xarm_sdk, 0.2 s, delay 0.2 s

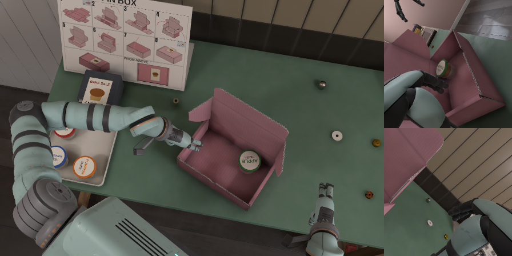R 449 -244 216, 33 9 -94, 91 24 34, 81, tips 13 -11 103, 18 90 104, 3 89 105. L 412 158 119, 20 7 -98, -35 94 0, 81, tips 13 9 103, 18 -88 105, 3 -87 105. Base. Camera 69 -109 1347, 30 21 -93, 57 -82 0
right.set_servo_cartesian([448.6, -244.4, 216.0, 160.1, 0.0, 104.8])
right.set_gripper_position(850)
right.move_thumb(13.1, -11.0, 102.9)
right.move_index(17.7, 89.6, 103.8)
right.move_middle(3.3, 89.3, 105.3)
left.set_servo_cartesian([411.6, 158.1, 119.5, -179.8, 12.0, -159.4])
left.set_gripper_position(850)
left.move_thumb(12.6, 8.5, 103.5)
left.move_index(17.8, -87.5, 104.8)
left.move_middle(3.4, -87.2, 104.9)
base.move(0.0, 0.0, 0.0)

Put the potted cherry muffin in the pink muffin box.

right.set_servo_cartesian([448.6, -244.1, 215.8, 160.1, 0.1, 104.8])
right.move_thumb(13.0, -11.4, 102.4)
right.move_index(17.6, 89.6, 103.7)
right.move_middle(3.3, 89.5, 105.3)
left.set_servo_cartesian([390.9, 251.7, 117.3, -180.1, 11.8, -159.4])
left.set_gripper_position(845)
left.move_thumb(12.7, 8.7, 103.4)
left.move_index(17.8, -87.6, 105.1)
left.move_middle(3.5, -87.4, 104.8)
base.move(0.0, 0.2, 0.0)
